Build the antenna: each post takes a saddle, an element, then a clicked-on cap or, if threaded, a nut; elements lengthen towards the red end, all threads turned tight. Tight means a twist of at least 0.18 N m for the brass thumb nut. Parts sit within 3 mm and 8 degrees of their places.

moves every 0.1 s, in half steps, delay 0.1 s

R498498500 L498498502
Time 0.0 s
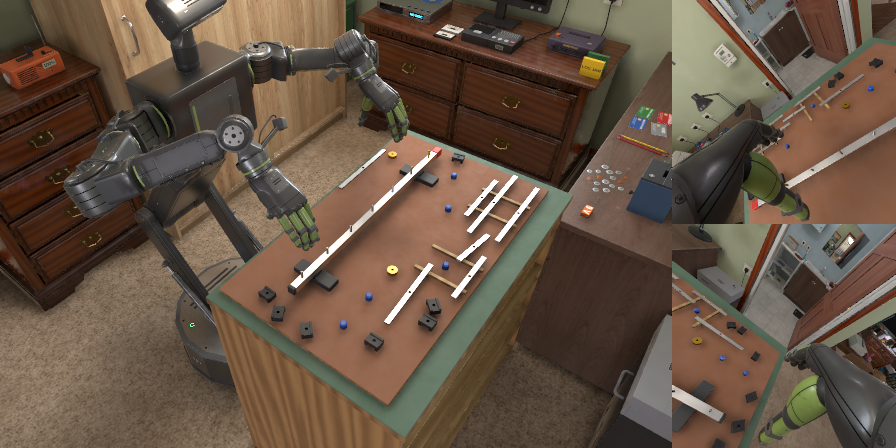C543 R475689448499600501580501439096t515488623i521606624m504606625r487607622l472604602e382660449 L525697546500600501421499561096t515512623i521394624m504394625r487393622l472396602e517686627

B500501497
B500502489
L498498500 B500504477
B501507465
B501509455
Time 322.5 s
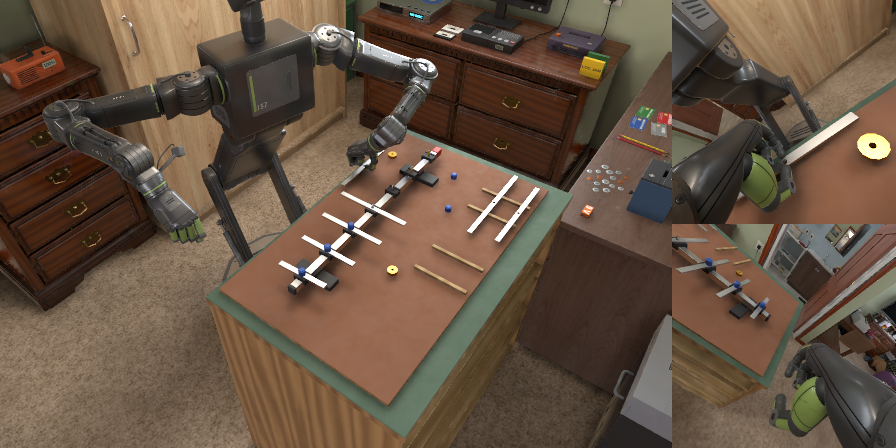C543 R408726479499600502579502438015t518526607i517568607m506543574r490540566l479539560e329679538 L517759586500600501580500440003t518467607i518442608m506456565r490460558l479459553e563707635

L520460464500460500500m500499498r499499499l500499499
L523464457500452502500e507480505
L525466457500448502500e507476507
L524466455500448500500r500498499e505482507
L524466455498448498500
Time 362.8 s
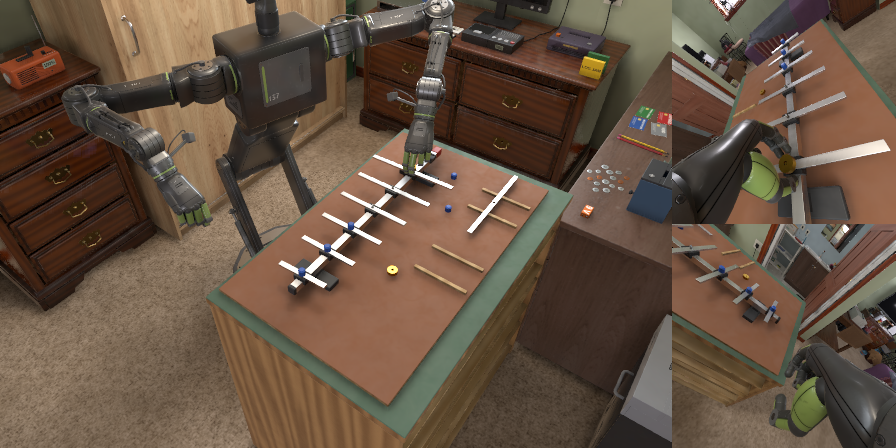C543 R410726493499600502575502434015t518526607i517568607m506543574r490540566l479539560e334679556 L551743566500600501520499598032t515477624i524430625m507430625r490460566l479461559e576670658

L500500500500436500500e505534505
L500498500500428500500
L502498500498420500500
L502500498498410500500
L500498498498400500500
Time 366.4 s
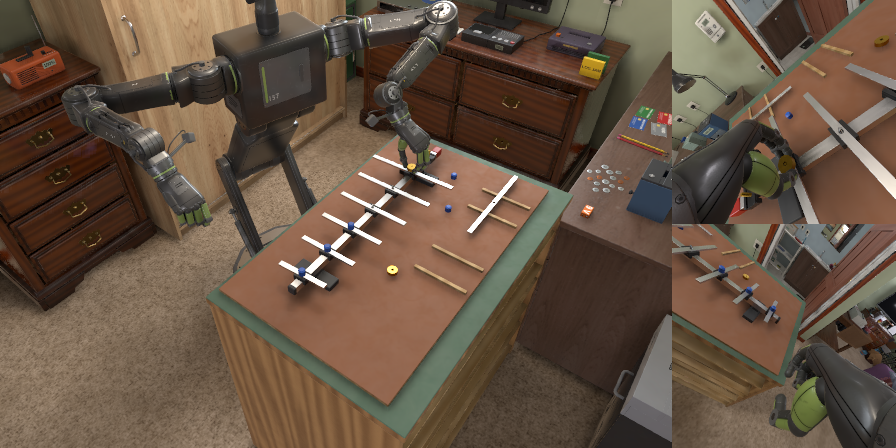C543 R410726493499600502575502434015t518526607i517568607m506543574r490540566l479539560e334679556 L551743566499600501436499577020t517470624i524436625m507434625r490460561l479460555e577667646

L505498503500584500500t498489497i499504499m500507497r500499497l500500498
L505498503500572500500t497490497l500499498
L504498501500564500500e496486523
L506498501500548502500r500499498l500499498
L506496499498522502500
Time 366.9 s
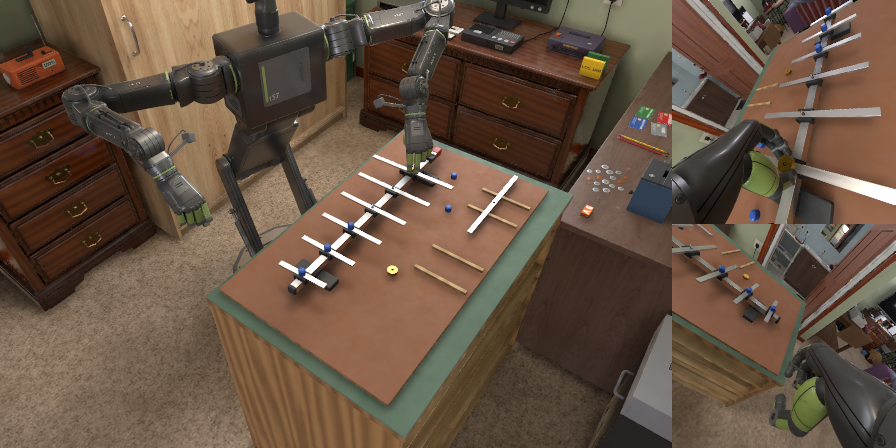C543 R410726493499600502575502434015t518526607i517568607m506543574r490540566l479539560e334679556 L550743566501600501499499600019t516469624i523436624m507434625r490459558l479460553e576667656

hold
L504498499500498500500m499507498r499498499l500499499
hold
hold
L504498501500492500500t498495499i500502500m500503499
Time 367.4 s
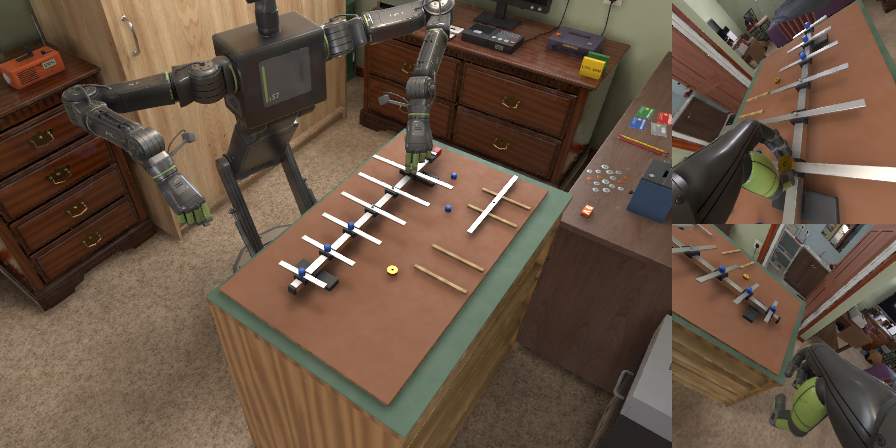C543 R410726493499600502575502434015t518526607i517568607m506543574r490540566l479539560e334679556 L550743566500600501509499600019t516469624i523436624m506435625r490457556l478458551e576666657

L504498501500482502500t501500500i500499500m501500500r501501500l500501500
L502498500500460502500t500502500i500498500m501498500e504530499
L502498500500436500500t500504500i500496500m500496500r500501500e509548494
L502500502498422500500
L502498502498412500500
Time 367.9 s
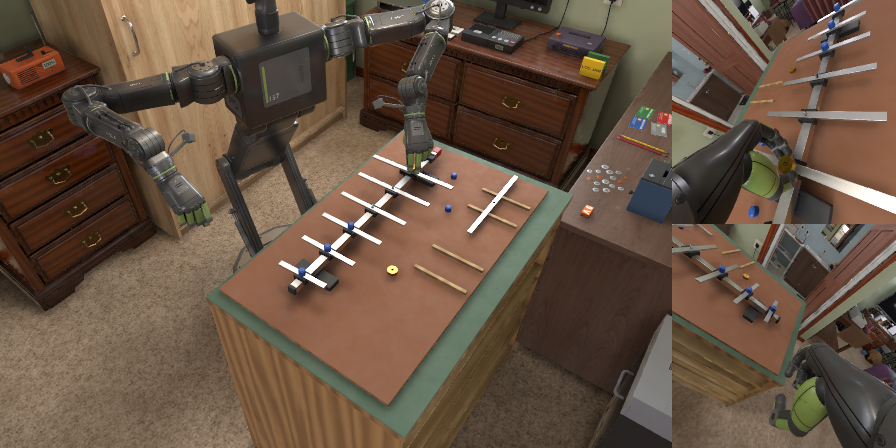C543 R410726493499600502575502434015t518526607i517568607m506543574r490540566l479539560e334679556 L551742566500600501473499596026t516473624i523433625m507431625r490458556l478459551e577673654

L500498498498408502500
L500498498498406502500t500502500i500499500r500500503l501502502e497498405
L498500500500408500500t499502500r500501503l501501505
L498500500502408500500i500498501r500501507l501501504e483490393
L500498500500406502500l501500506
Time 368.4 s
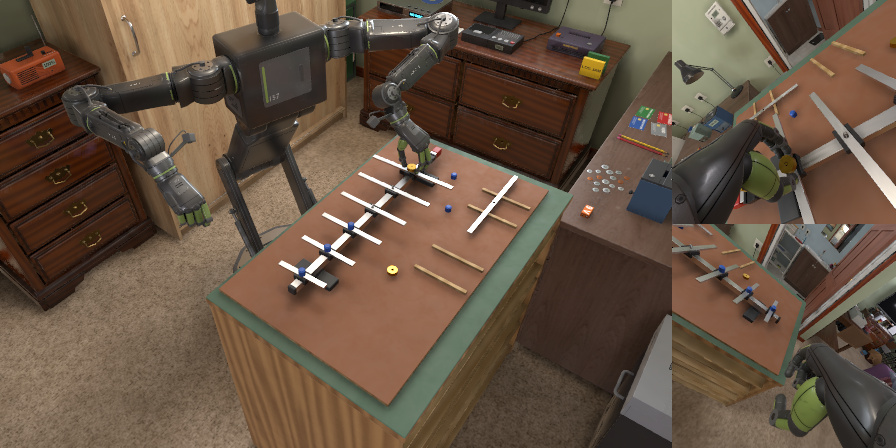C543 R410726493499600502575502434015t518526607i517568607m506543574r490540566l479539560e334679556 L551743566499600499409500541030t516475624i523431625m506430625r490459559l478460554e576673630

L502498502500406502500t500501500i500499500r500500503e475500417
L501500504502406502500r500500502e472484424
L500498502502408500500r500500502l500500502e467460431
L500496500500428500500r500500502e473468450
L500498502500466500500r500500502
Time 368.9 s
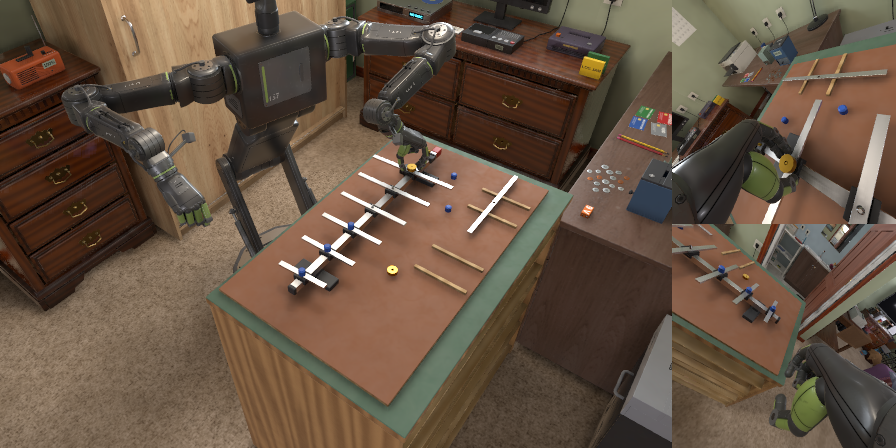C543 R410726492499600502575502434015t518526607i517568607m506543574r490540566l479539560e334679556 L551743565500600500409500458032t515476624i523430625m506430625r490459565l479461559e569668611

L501498504500492500500
hold
hold
L500498502
Lt500496501i500504501m500505500
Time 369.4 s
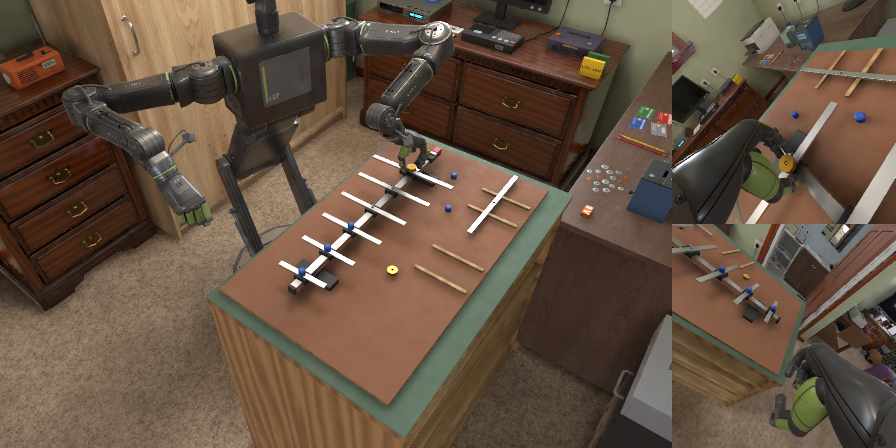C543 R410726493499600502575502434015t518526607i517568607m506543574r490540566l479539560e334679556 L551742566500600500413500450032t515476624i523430625m506430625r490459566l479461560e569668611

L500500502500504500500
L503500504498508500500t500496500i500505500m500505500
L501500504498510500500t500494500i500507500m500500499
L500498502500514500500i500507500
L500498502500518500500t500497499i500503499m500503499
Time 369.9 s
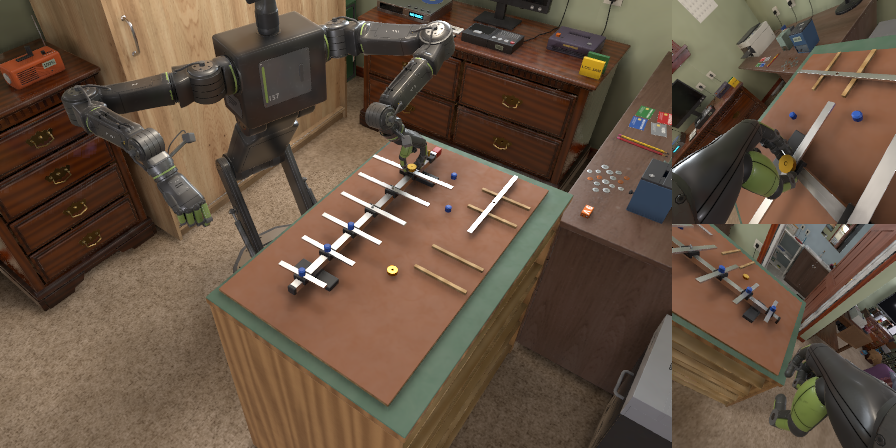C543 R410726493499600502575502434015t518526607i517568607m506543574r490540566l479539560e334679556 L552743566500600499411499454023t516472625i524435626m506434626r490459566l479461560e569668612

L500500502500526500500t500493497i499505497m500506499r500500498l500500498
L500500502500556500500m500505499r500500497l501500497e509486527
L500498502500588500500t500492498
L499498504500600500500t501491498r500500497l501500497
L501498504500604498500t501490498i499505499m500504499r500500497e524490587
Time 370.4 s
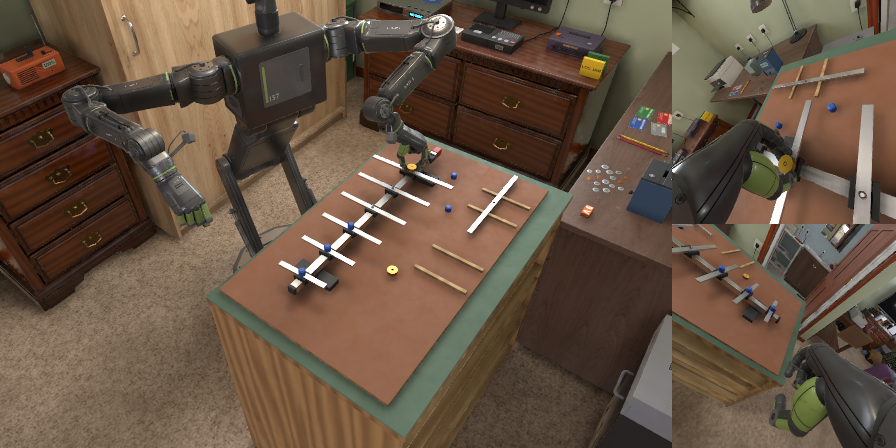C543 R410726492499600502575502434015t518526607i517568607m506543574r490540566l479539560e334679556 L551743566499600500400499508021t515471624i524436625m506435625r490460563l479461557e573665623

L501498504500604498500t501489498i499506499m500505499l500500498
L499498504500602500500t501488497r500500497l500500498e521520616
L501498504502600500500i499507498m500505498l500500498
L501498504500598500500r500499497l500499498
L500498502500588500500l500499498
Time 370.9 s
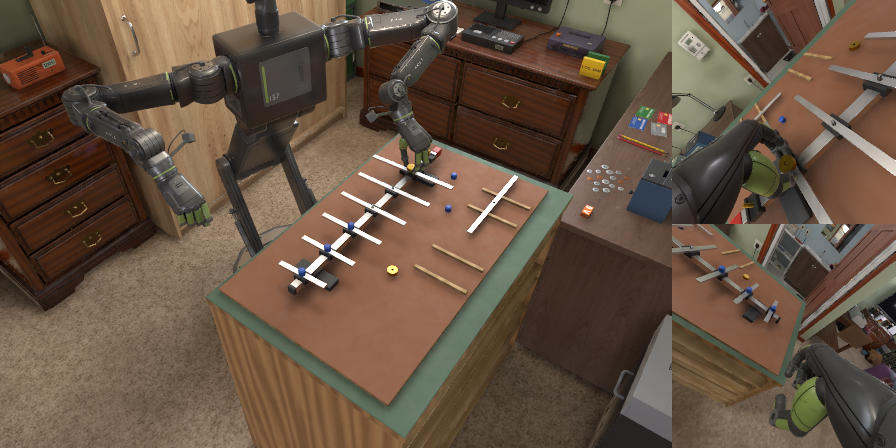C543 R410726493499600502575502434015t518526607i517568607m506543574r490540566l479539560e334679556 L551743566499600501442499582021t516471624i523435626m506435625r490460559l479460554e577667646

L500500502500574500500
L500500502500568500500r499499498l500499499e495486519
L500498502500564500500
L502498502500558500500e500506502
L502498502500556500500e504530499
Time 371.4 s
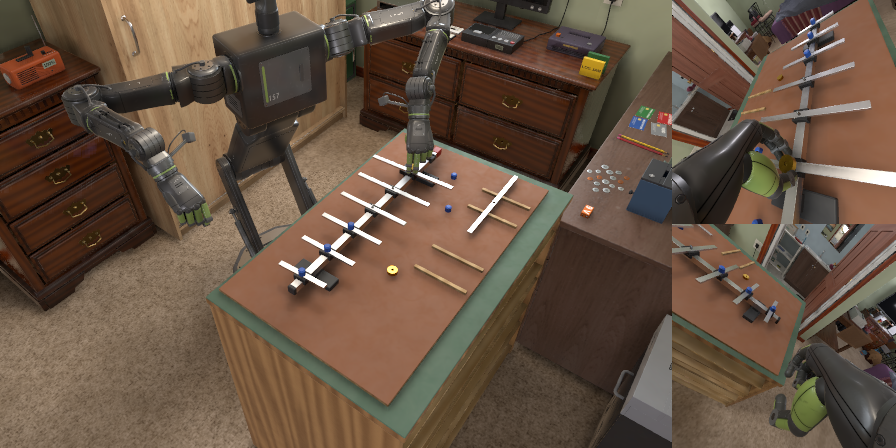C543 R410726493499600502575502434015t518526607i517568607m506543574r490540566l479539560e334679556 L551743566500600501510499599021t516471624i523435625m506435625r490458556l478459552e576666657

L500498502500558498500e505538493
L500498502500566498500t499488496r500499500l500499499e506542487
L500498502500572500500e506544477
L500498502500580500500
L500498500500592500500
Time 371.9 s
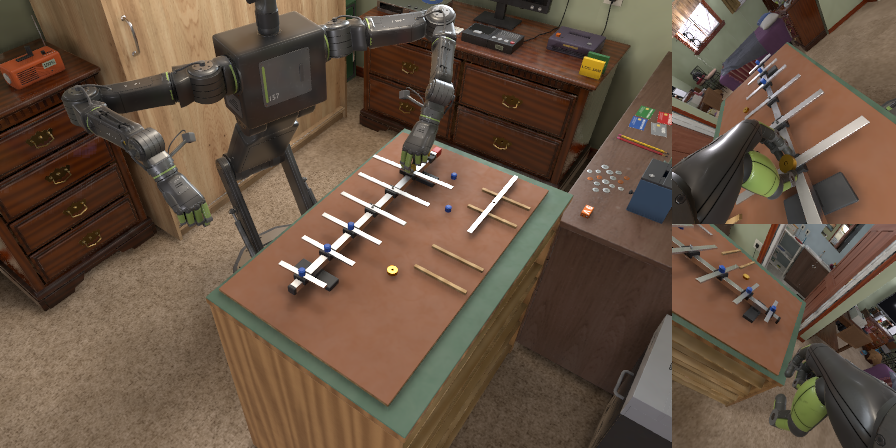C543 R410726493499600502575502434015t518526607i517568607m506543574r490540566l479539560e334680556 L551743566501600501564499577020t516471624i523435625m506436625r490458556l478458551e578676654

L502498500502600500500
L500498500500604500500
L500498500500604498500
L500498500500604498500e483498406
L500498500502604498500e477486407
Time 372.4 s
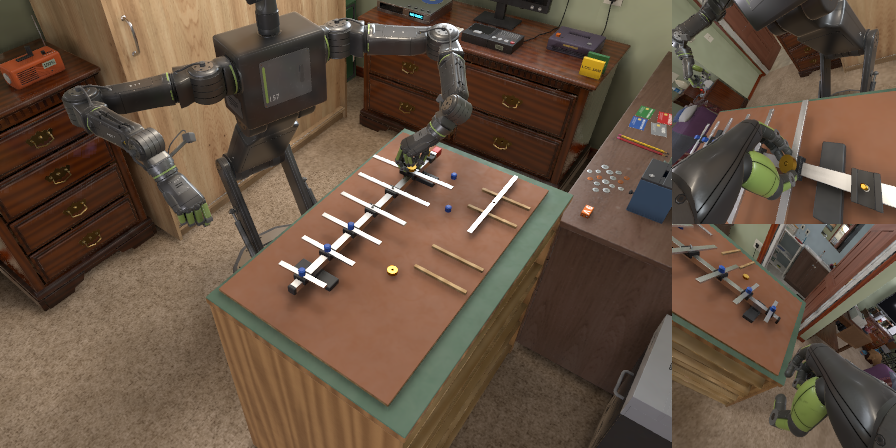C543 R410726493499600502575502434015t518526607i517568607m506543574r490540566l479539560e334679556 L552743566500600500599500485020t516471624i523435625m506436625r490457556l478458551e576680628

L500498500501604496500
L500496500499606496500e473486428
L500496500500606498500t498488497
L500496500499604496500e477486453
L500496500499604496500e476462458
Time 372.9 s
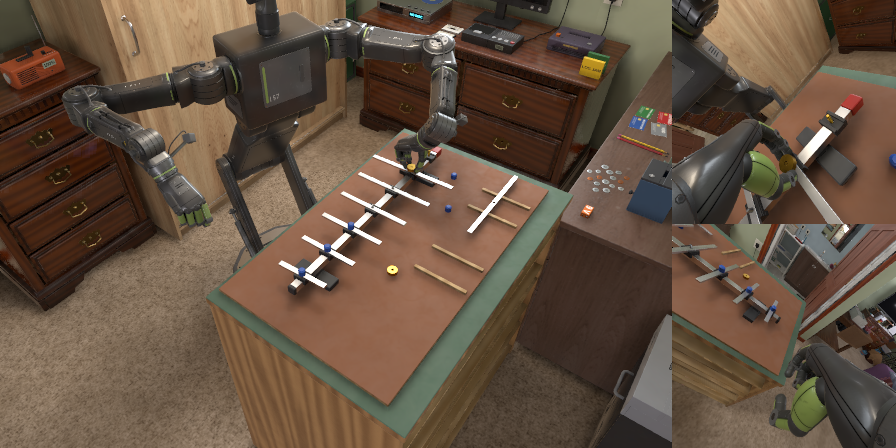C543 R410726493499600502575502434015t518526607i517568607m506543574r490540566l479539560e334680556 L552743566499600499551500414021t516471624i523435625m506436625r490457556l478458551e571678613

L500498500499588496500
L500496500499548496500
L500496502500516498500
hold
hold
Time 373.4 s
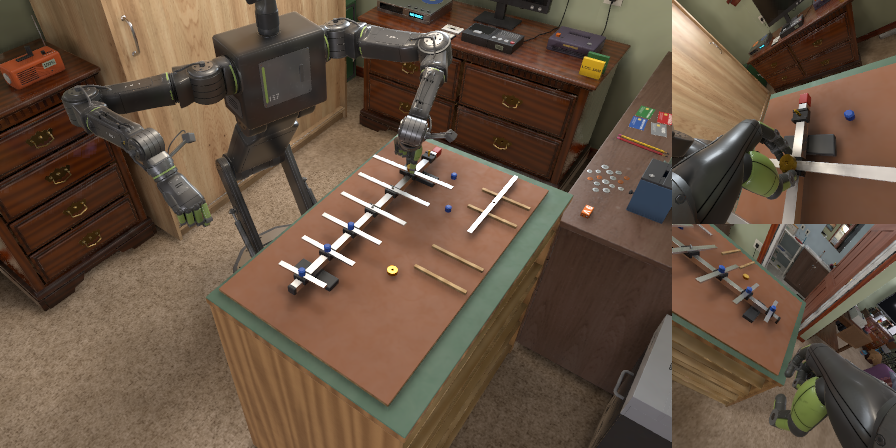C543 R410726493499600502575502434015t518526607i517568607m506543574r490540566l479539560e334680556 L552743566499600500493500400020t516470624i523435626m506435625r490457556l478458551e568673607

L500496502498494498500t499493498i500505499m500504499
L500496502498482498500t500499500i500501500m500501500
L500498502498448500500t500502500i500498500m500498500e506502509
L502498502498414500500t501504500i499496500m500496500
L502498502500400500500t501504500i499496500m500496500e516508530
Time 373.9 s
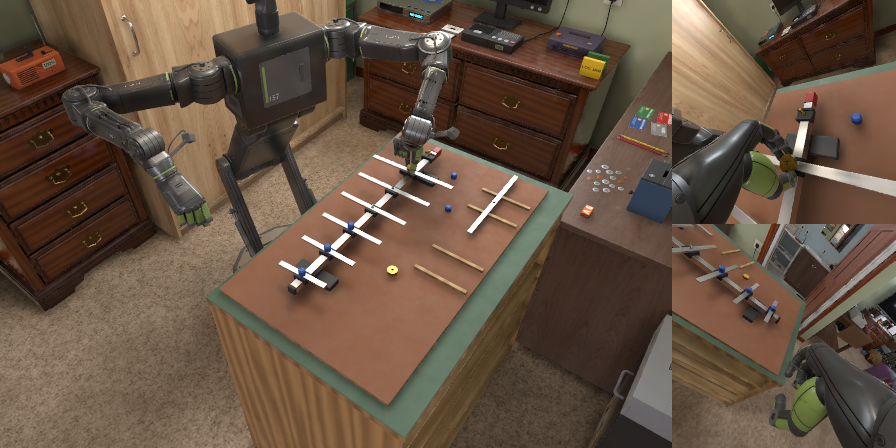C543 R409726492499600502575502434015t518526607i517568607m506543574r490540566l479539560e334679556 L552742565500600499521499402024t515472624i524433626m507433625r490457556l478458551e569674610

L503500504500398502500
L503498506498396500500
L501498506498398500500t500501500r500501502l501502503e527504570
L501498506498398502500i501500500r500502506l501503505
L501498504498398500500r500501504l500501503e521496584
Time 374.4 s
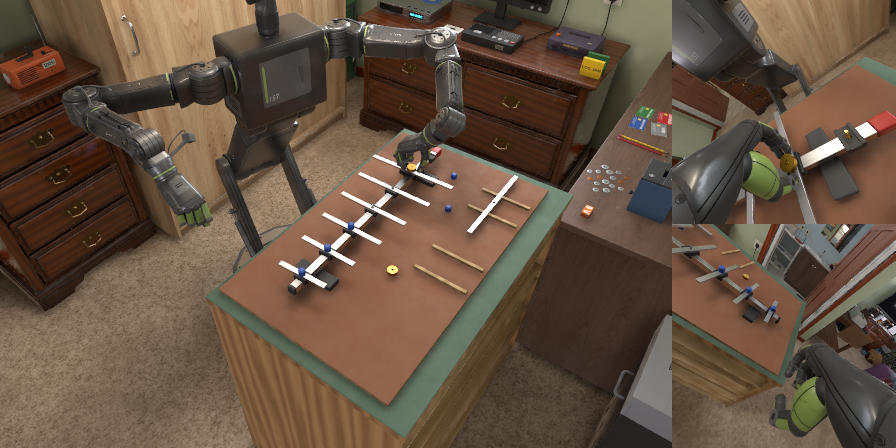C543 R410726493499600502575502434015t518526607i517568607m506543574r490540566l479539560e334680556 L552743566501600500589499454031t516476624i523430626m507430625r490458557l478458551e574676622

L501500504500398500500t499501500r500501503l501502503
L499498504498396500500r500500502l501502503
L499498504498396500500m500499500e505488593
L499498504498400500500r500500502
L498498502498414500500r500500502l500499501e497480560
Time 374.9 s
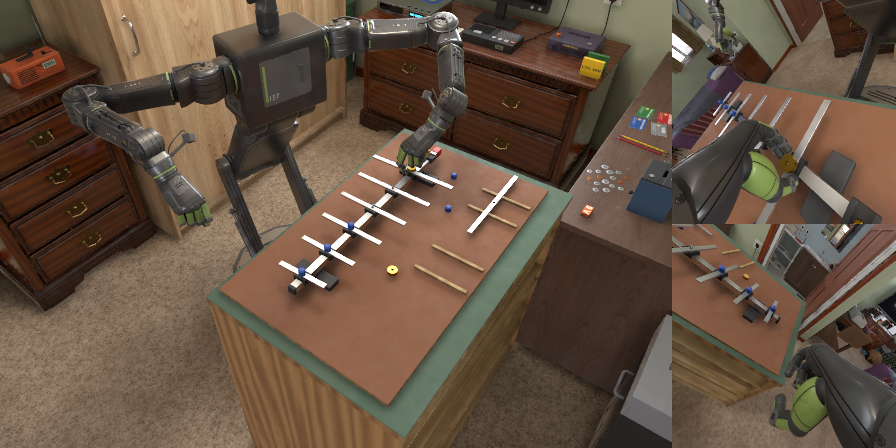C543 R410726493499600502575502434015t518526607i517568607m506543574r490540566l479539560e334680556 L552743566501600501587498549032t515476624i524430626m507430625r490459562l479462557e578675646

L498498502498426500500r500500502
L500498502498434500500r500500502l500499501
L498500502498436500500l500500501
L496498501498440502500e497498515
L498498500500442502500r500500501e500518510
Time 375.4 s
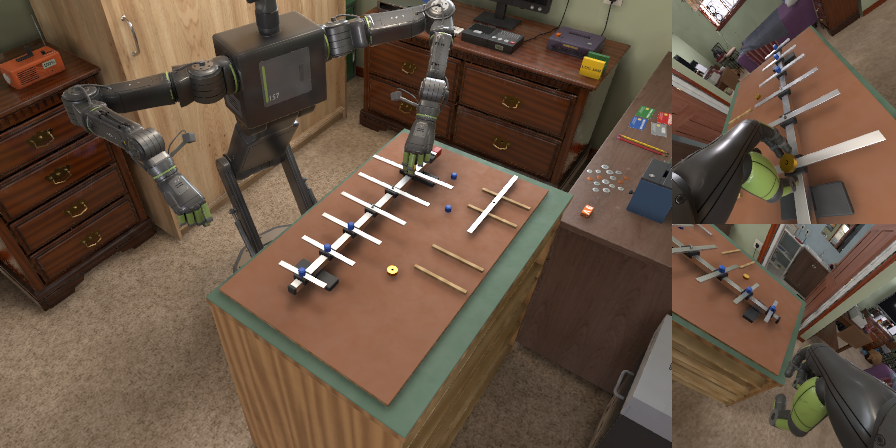C543 R410726493499600502575502434015t518526607i517568607m506543574r490540566l479539560e334680556 L551743566500600501529499596032t515477624i524430626m507429625r490459565l478461559e576670658

L500500502500436500500e503532506
L500498502500428500500
L502498500498424500500
L502498498498416500500
L500498498498404500500
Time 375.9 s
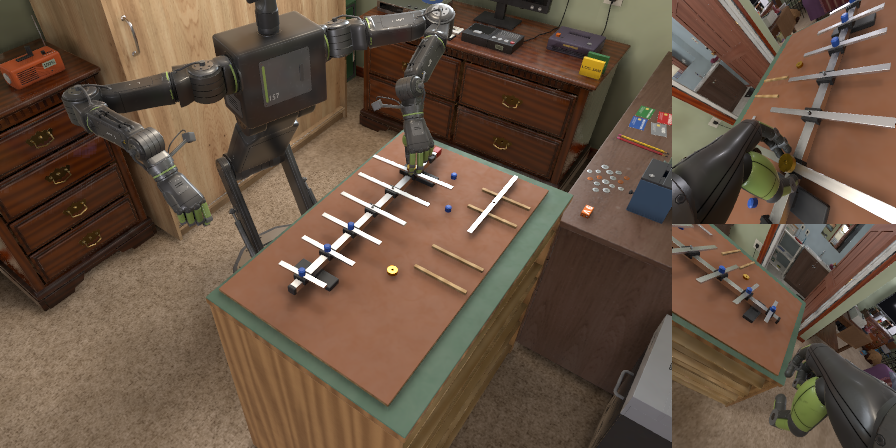C543 R410726493499600502575502434015t518526607i517568607m506543574r490540566l479539560e334679556 L551743566499600501464499593032t515477624i524430626m507429625r490459566l478461559e578675653

L500498500498398500500e497500397
L500498500498396500500
L500498500500394500500
L500500500502396502500e479510396
L500500500502396502500e472484403
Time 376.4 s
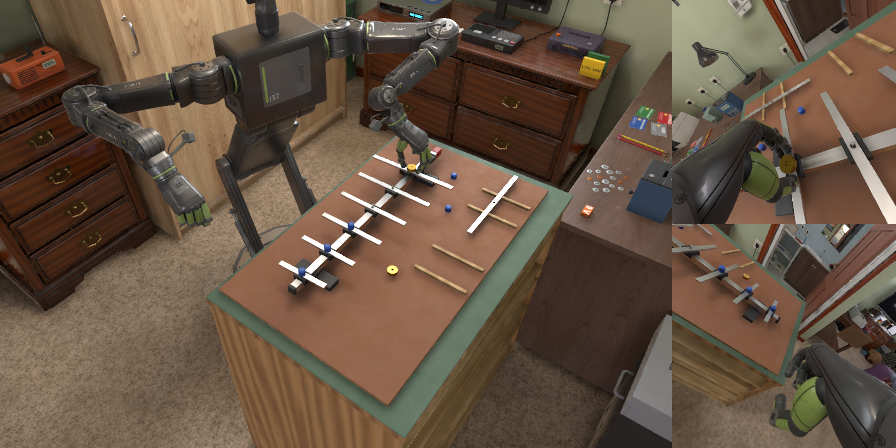C543 R410726493499600502575502434015t518526607i517568607m506543574r490540566l479539560e334680556 L551743566499600499403499523032t515477624i524430626m507429625r490459566l478461559e575677626

L500500502500398502500e466454415
L500496502500428500500e471456440
L500496502500470500500
hold
hold
